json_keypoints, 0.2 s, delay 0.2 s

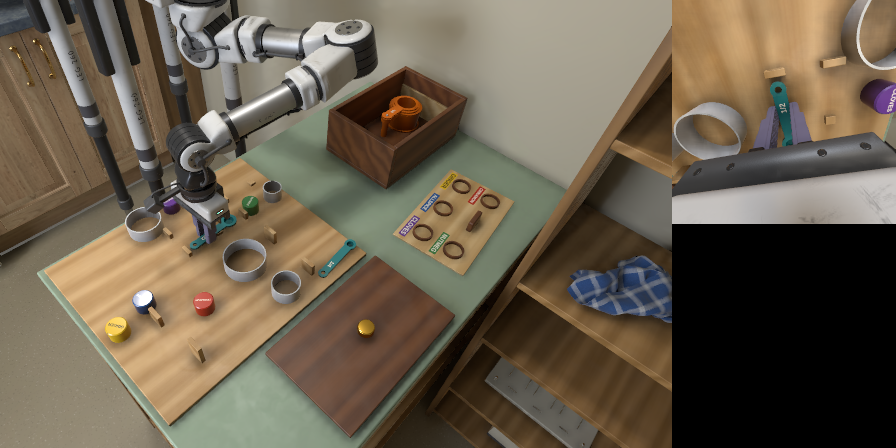R 512 -279 29, -1 -3 -100, -100 2 1, 17. Base. Camera 1053 -613 770, -37 54 -76, 78 62 7
{"arm": {"points": [512.8, -275.5, 149.3, 530.7, -279.1, 29.2, 493.5, -278.5, 29.4]}, "base": [0.0, 0.0, 0.000]}

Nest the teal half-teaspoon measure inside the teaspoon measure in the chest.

{"arm": {"points": [520.7, -248.3, 215.0, 537.2, -252.0, 95.0, 503.0, -251.4, 95.2]}}
